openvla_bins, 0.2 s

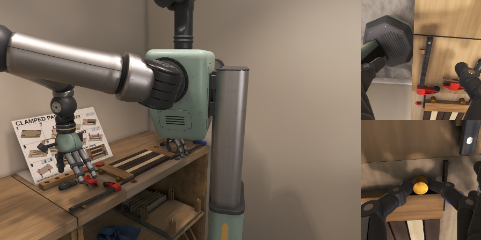R -42 180 1464, 0 97 24, 81 14 -56, 20, tips 0 -20 144, 23 77 145, 0 18 146, -23 78 144. L -373 180 867, -1 97 24, -81 -15 57, 99, tips 0 59 145, 23 -102 129, 0 -58 146, -23 -102 129. Base. Camera 1413, 1 -97 -24

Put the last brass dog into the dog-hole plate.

128 127 128 128 128 128 53 128 123 128 128 132 126 128 133 128 128 133 126 128 128 128 128 128 128 201 128 128 128 128 128 128 128 128 128 128 128 128 128 128 128
